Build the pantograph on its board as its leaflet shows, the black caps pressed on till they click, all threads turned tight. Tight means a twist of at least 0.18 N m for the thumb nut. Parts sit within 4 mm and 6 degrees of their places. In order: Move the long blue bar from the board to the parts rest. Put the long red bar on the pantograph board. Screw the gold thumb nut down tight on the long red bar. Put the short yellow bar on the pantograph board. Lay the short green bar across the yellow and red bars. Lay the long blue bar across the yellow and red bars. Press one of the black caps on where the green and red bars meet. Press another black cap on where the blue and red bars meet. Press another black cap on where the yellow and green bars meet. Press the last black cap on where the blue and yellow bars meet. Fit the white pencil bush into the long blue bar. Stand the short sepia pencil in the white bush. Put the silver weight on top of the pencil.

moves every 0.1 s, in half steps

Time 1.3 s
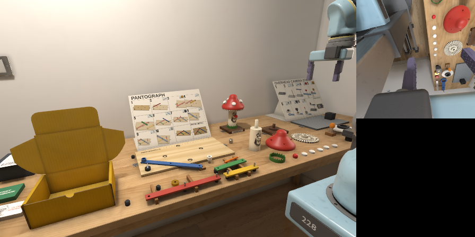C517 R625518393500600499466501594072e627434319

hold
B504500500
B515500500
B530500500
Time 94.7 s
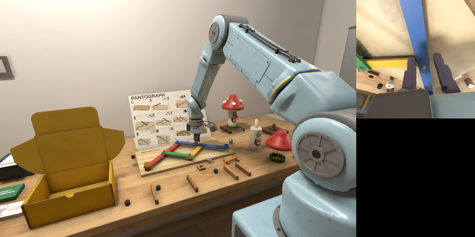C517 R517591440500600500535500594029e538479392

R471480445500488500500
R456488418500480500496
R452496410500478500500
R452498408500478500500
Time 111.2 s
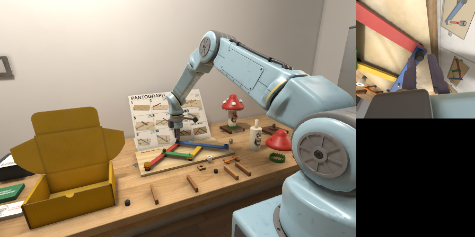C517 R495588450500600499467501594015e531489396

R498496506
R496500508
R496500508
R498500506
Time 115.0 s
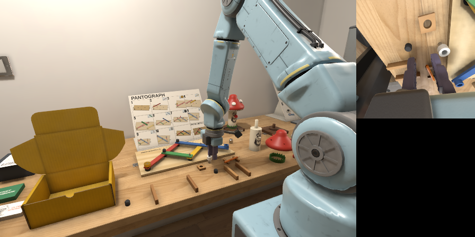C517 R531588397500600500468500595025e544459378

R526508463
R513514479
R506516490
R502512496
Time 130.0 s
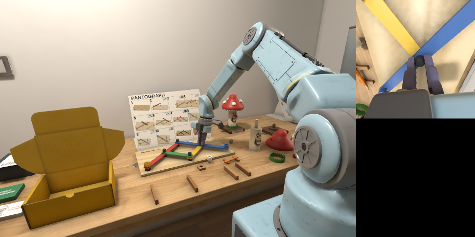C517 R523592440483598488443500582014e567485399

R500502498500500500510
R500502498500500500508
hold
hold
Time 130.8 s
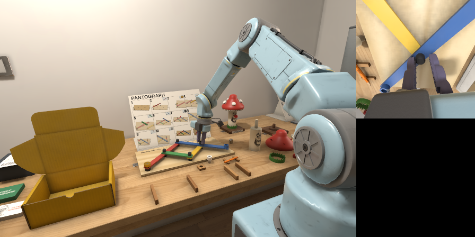C517 R523591440491599493443501582023e563482398

R504482504513500483500
R504486502511498486500
R498492502506498490477
R492498500
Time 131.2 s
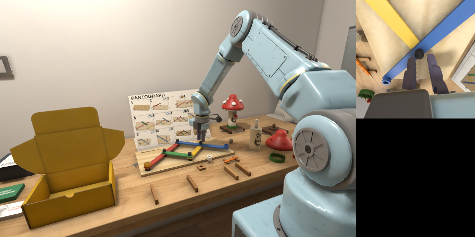C517 R524588441500600499443501582014e555477394

R490500502
R492500506
R494500506
hold
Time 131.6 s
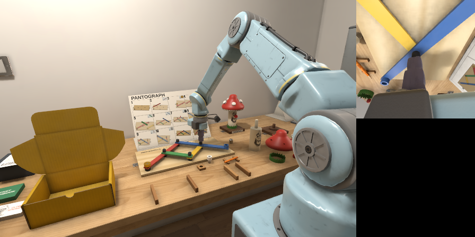C517 R522588442500600499443501582000e553478395

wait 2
R500502500
R500506500
R500510500
R500512500
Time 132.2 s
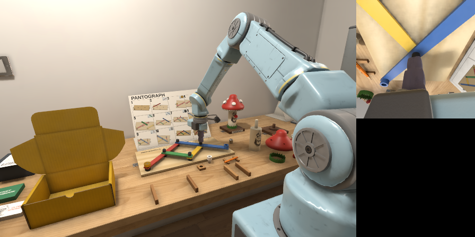C517 R522589441500600499443501582000e553478395

R500514500
R502520500
R502524500
R502528500
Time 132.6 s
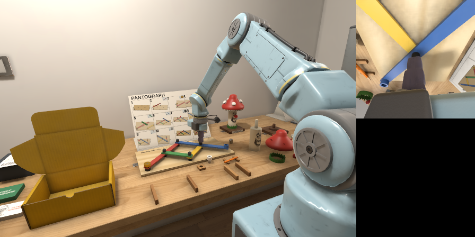C517 R522589442500600500443500582000e553479395

R500532500
R500536498
R502542498
R500502502
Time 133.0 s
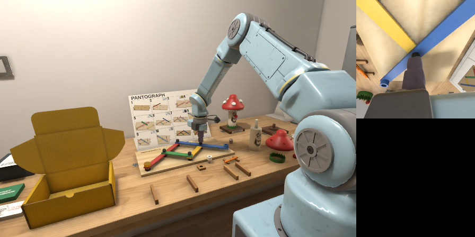C517 R522589442500600500443500582000e553479395

R500502500
hold
hold
hold
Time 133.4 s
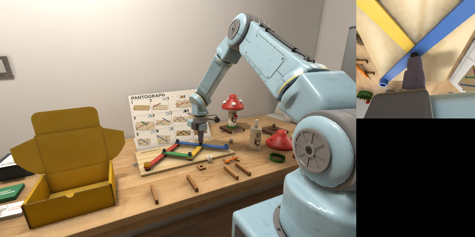C517 R522589442500600499443501582000e553479395

hold
R504494490
R509486476
R516484449500502500500
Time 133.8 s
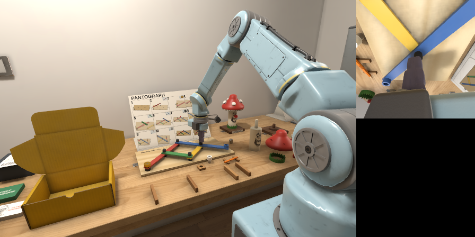C517 R523588439500600499443501582000e554476394

R524486421500502500530
R530488407
R530488407
R524492423500502500500
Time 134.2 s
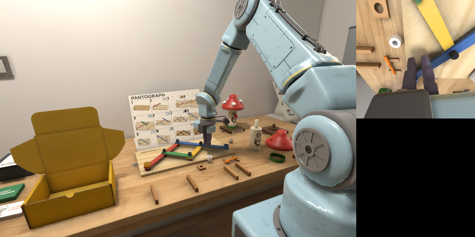C517 R529585421500600499443501582016e555465385

R517494441
R512504463
R507510478
R502514490
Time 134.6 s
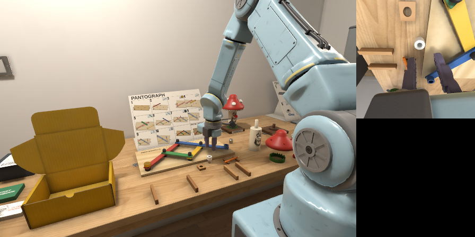C517 R531585411500600500444500583030e554461382

R500512498
hold
hold
hold
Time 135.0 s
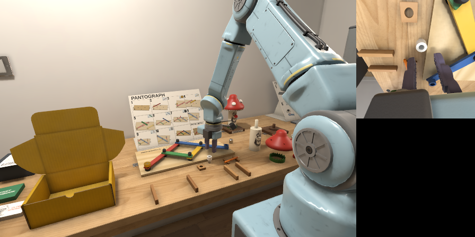C517 R531587411500600499444501583030e553462383

R496514498
R492526494
R490532494
R494530498
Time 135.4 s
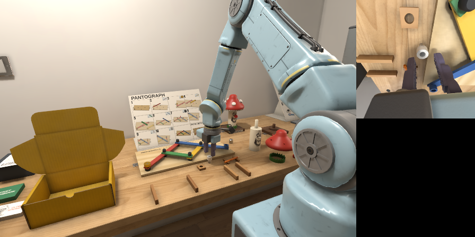C517 R530591410500600499444501583030e550465385

R496524502
R500518500
R500510500
R498506502
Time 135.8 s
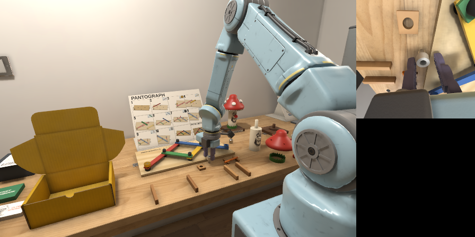C517 R530595410500600499444501583030e548468387

hold
R500502500
R502500498500500500470
hold
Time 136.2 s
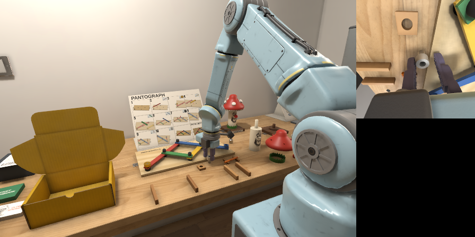C517 R529596410500600499444501583030e548468387

R500500500
hold
R500498500
R502486502
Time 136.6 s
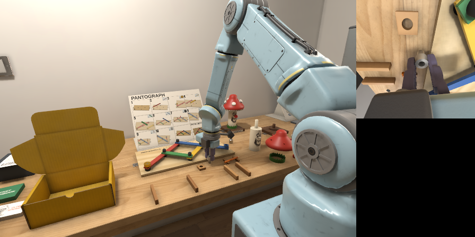C517 R529596410500600499444501583020e548468387

R508470506
R529458525
R552454545
R567462557
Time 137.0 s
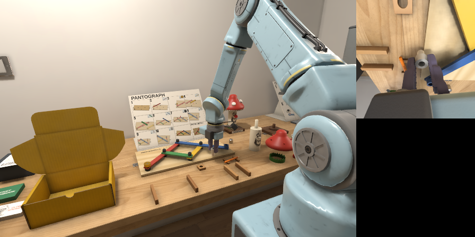C517 R536588415500600500444501583019e557464384

R569468559
R558478551
R546484540
R531492527
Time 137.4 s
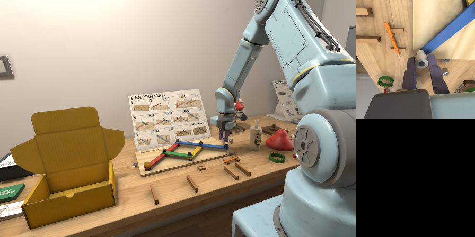C517 R549582426500600499444501583019e570464384

R519498517
R510506508
R504508504
hold
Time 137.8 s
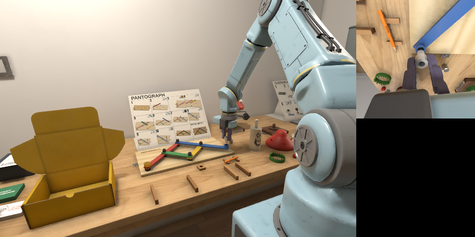C517 R552583429500600499444501583019e572465385

R500502500
hold
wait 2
R498504500
R498510500
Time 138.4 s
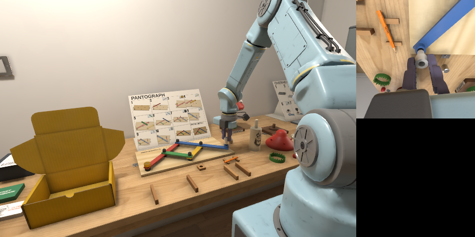C517 R551584429500600499444501583019e572466386

R500512500
R502512500
R500510500
R500510502
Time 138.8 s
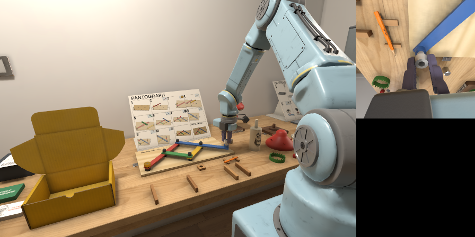C517 R551586429500600499444501583019e571467387

R502512502
R502512500
R500510500
R500508500
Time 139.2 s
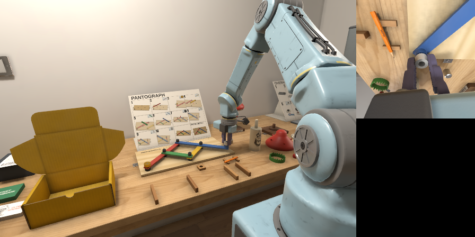C517 R552589429500600499444501583019e571469388

R502506502
hold
R500500500
hold
R500500500500498498510
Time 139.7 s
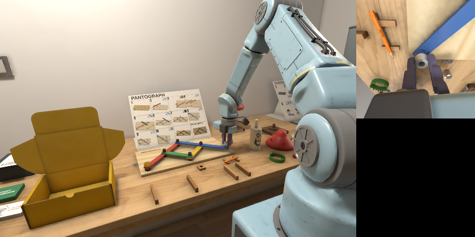C517 R552589429500600499444501583019e571469389

R500500500500498498509
R500500500500500500500
hold
hold
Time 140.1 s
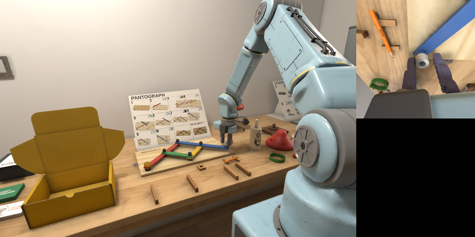C517 R552589429501600499444501583029e571469389

R498490498
R500476498
R498468490504502492500
R493466476513502483488
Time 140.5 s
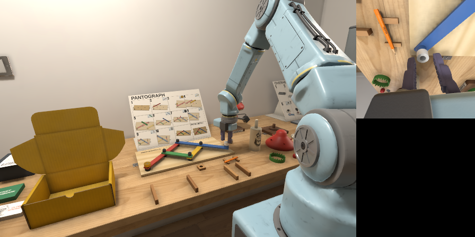C517 R552585428503600500444501583029e569466386

R488476465517502473500e408458462
R488492461519504471500e395474467
R490506463519504471500e387490473
R488512461519504471500e383504474
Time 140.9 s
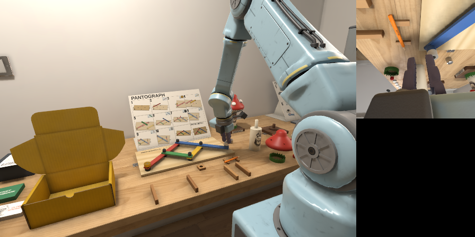C517 R549582420524596514446501584017e547459379

R488516461517504471500e383516474
R488518459518504469500e383526474
R490518459520504469500e385534473
R491516470517502475500
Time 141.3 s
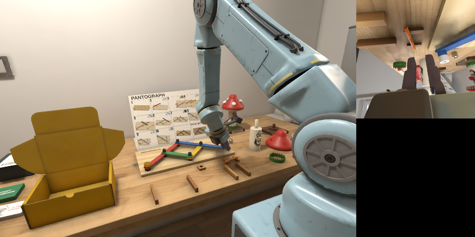C517 R547586412545586525449501586017e522464374

R493514478513502481500
R497514486509502488500
R498516490
R500516496500500498500
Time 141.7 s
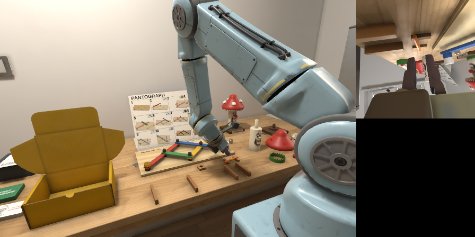C517 R546589408553579531450500587017e511470372

R500512498
hold
hold
hold
